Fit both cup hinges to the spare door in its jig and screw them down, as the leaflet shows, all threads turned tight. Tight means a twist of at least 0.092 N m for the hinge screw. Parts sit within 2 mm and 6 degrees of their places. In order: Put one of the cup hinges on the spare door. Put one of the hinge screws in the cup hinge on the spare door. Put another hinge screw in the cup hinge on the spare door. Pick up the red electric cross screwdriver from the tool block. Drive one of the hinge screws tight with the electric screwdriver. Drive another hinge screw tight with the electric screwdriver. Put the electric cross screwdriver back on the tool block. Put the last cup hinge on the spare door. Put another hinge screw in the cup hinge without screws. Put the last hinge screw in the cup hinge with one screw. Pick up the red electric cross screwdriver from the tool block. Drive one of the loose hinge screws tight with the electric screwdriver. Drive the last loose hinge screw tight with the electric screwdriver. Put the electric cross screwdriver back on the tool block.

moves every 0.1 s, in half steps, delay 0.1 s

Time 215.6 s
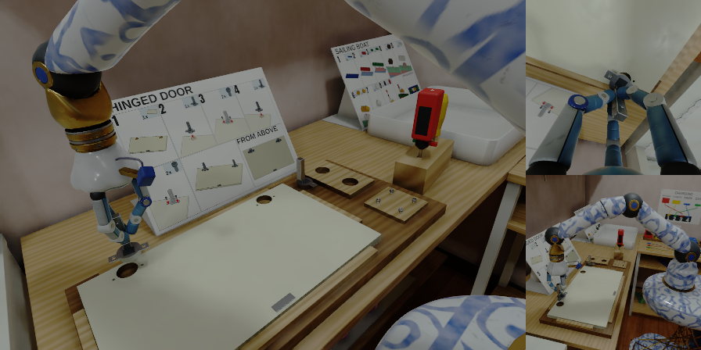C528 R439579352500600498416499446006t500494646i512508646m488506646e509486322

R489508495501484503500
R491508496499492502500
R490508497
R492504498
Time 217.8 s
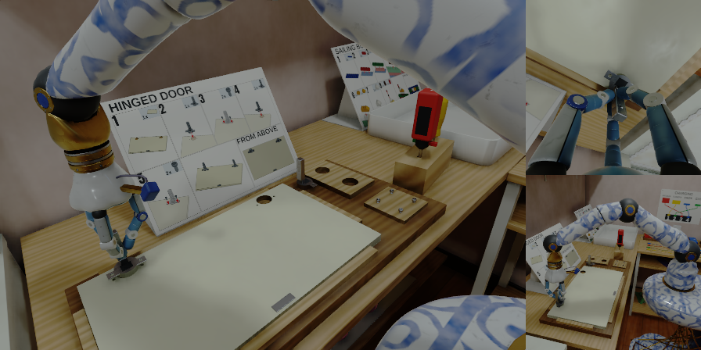C528 R436587351499600497424497435006t500494645i512507646m488506646e506492324

R500510500t499504498
R502510501t499504498
Rt499504498
Rt499504498
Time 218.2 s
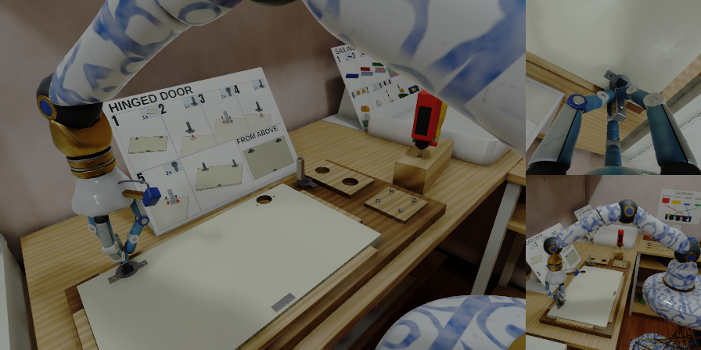C528 R436589351499600498424497435006t500494645i512507646m488506646e506493324

Rt499503498
Rt499503498
R500504500t499503499i488496494m512497495
Rt499492503i497501499m503502500
Rt500474509i520513507m480515507
Rt500443507i538523506m465522507
Rt500442501i547526503m446531500
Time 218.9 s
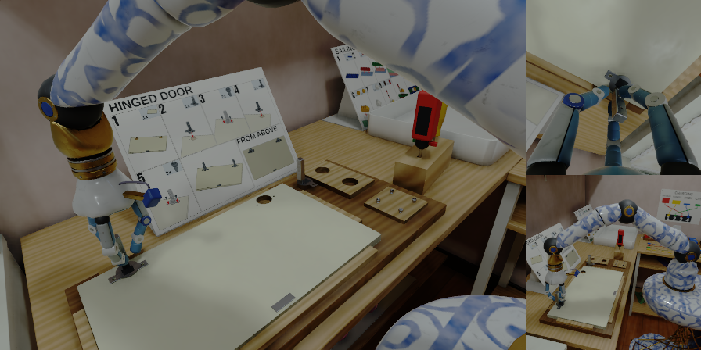C528 R436590351499600497424497435031t500477652i520513650m480513650e505493324

Rt500459496i535519498
Rt500477494i527515493m472515493
Rt500485495
hold
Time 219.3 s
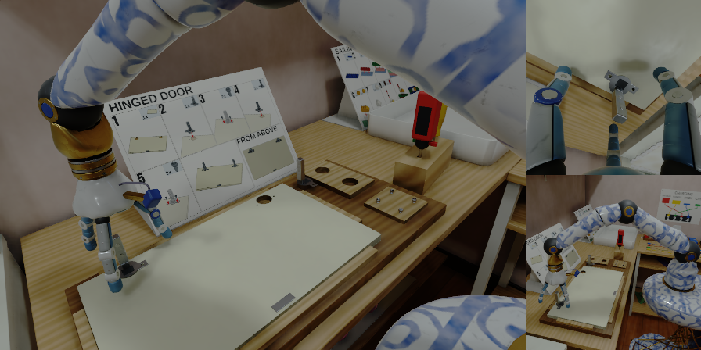C528 R436590351499600497424497435137t500424649i565538649m432539648e505493324

Rm498501499
R500496500t500503500i499499500m502499500
R500482500t500510500i493495500m507496500
R500464500t500513500i490494500m510494500
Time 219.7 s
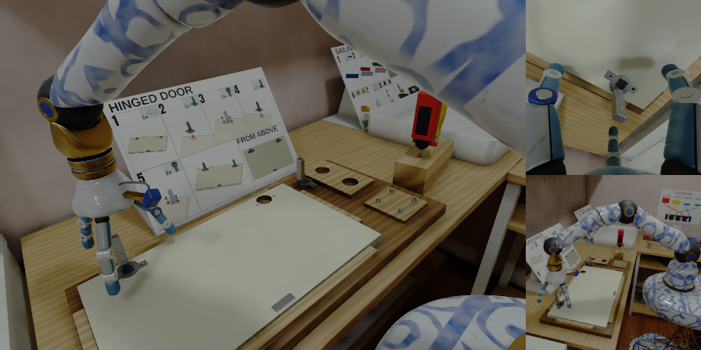C528 R436589351499600497424497435142t500419647i569540647m431540647e505493324

R503444499t500510499i491494499m509495499
R506432501t500508499i491495499m509495499
R525434508t500506500i490494500m509495500
R549448514500502500500t500505500i489494500m510494500
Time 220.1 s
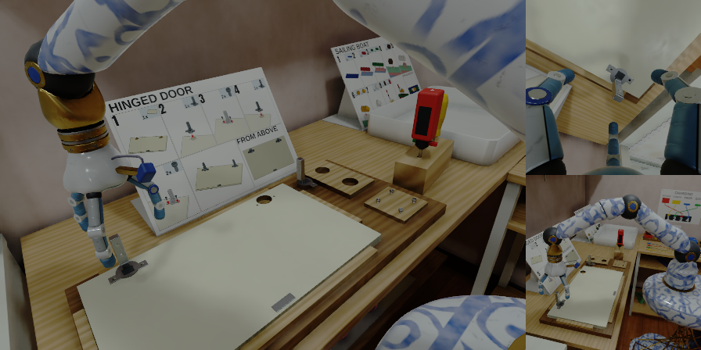C528 R437577351499600498424497435116t500433647i557532646m443533647e508488323

R568470519500504500500t500506500i489494500m511494500
R578488522500508500500t500507500i489494500m510494500
R581496525499508497500t500508500i489494500m510494500
R584498524499508497500t500508500i489494496m510494497
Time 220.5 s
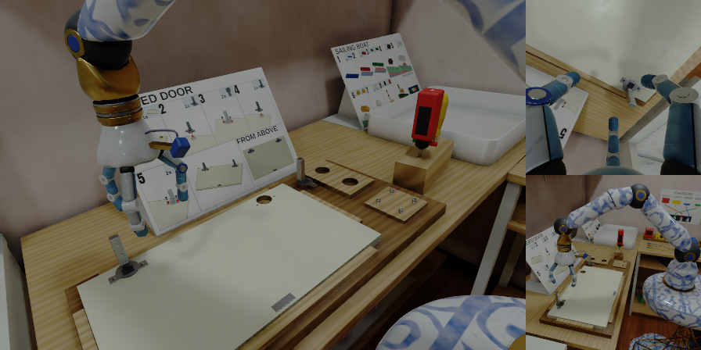C528 R451572356498600498422497438092t500441647i544525646m455526647e518478322

R582498524499508497500t500509500i490494492m510494494
R582498524500508500500t500509500i489494488m510494490
R582498524500508500500t500509500i490494490m511494489
R584500524501508498500t500511494i491495494m510494492
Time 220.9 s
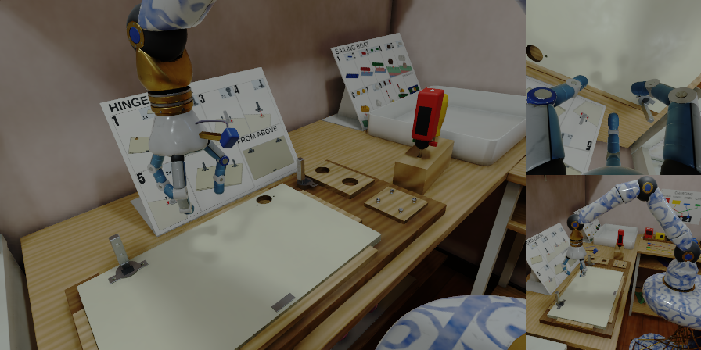C528 R468572361498600498418497443063t500451647i530517637m468518639e528471322

R582500524499508497500t500512490i491495498m509495496
R582498524499508497500t500512487i494496499m508495498
R582498524501510498500t500512491i495497499m505497499
R584498524501510498500t500509495i495497499m505497499
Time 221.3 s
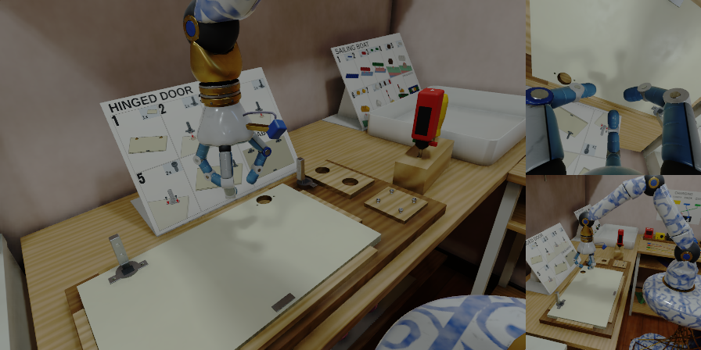C528 R485572367499600499415498447038t500467635i520512633m479512633e537466322

R581498525500508500500t500507499i496498500m504498500
R581498525500508500500t500505500
R582500524499508497500t500505500m502499500
R582500524499508497500t500507500
